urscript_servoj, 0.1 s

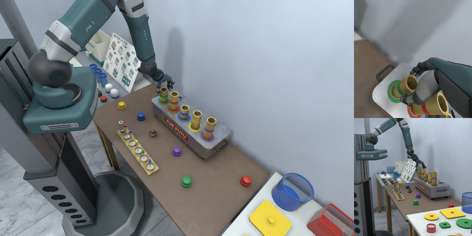R joints -34 47 122 -26 0, 459 291 202, 0 0 -100, 83 56 0, 58, tips 15 10 124, 24 84 125, 7 83 125. Torso joints 823. Camera 330 -589 900, 17 68 -72, 98 -18 6
servoj([-0.5988, 0.8187, 2.1247, -0.4465, 0.0038])
rq_move(100)
set_thumb([0.015, 0.010, 0.124])
set_index([0.024, 0.084, 0.125])
set_middle([0.007, 0.083, 0.125])
set_torso([0.823])

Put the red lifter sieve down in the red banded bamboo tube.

servoj([-0.5988, 0.8155, 2.1262, -0.4451, 0.0039])
rq_move(99)
set_index([0.024, 0.085, 0.125])
set_middle([0.007, 0.084, 0.125])
set_torso([0.829])
